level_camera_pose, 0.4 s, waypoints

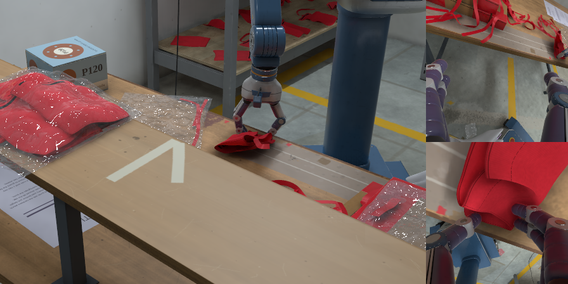R 120 819 1487, -5 100 1, -99 -5 15, 42, tips 0 -30 145, 12 27 146, -12 31 146. L 593 686 1423, -66 57 -49, -73 -33 60, 126, tips 0 75 145, 12 -74 147, -12 -74 147. Camera 1598, 1 49 87, 100 -2 0
R530705622495600501401495515042t500500500i500500500m500500500 L648672606434557451427467560126t500500500i500500500m500500500

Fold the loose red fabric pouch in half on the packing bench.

R534699621496600500401496515052t500495501i500506501m500502500
